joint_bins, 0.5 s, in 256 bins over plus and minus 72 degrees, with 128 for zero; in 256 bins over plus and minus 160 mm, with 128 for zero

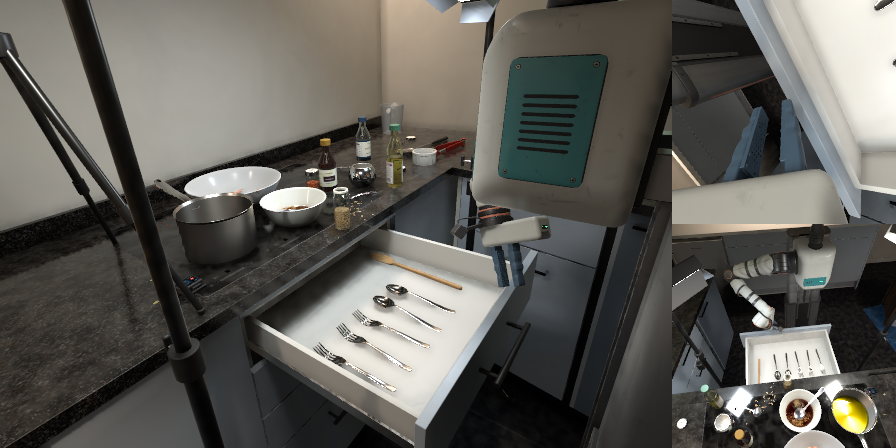R joints -52 70 135 74 -70 142, 134 -225 144, -38 37 -85, 85 -22 -48, 24. Torso joints 856. Camera -32 482 598, 59 -68 -42, -77 -63 -7

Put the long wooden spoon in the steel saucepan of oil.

135 127 110 134 152 136 63 128
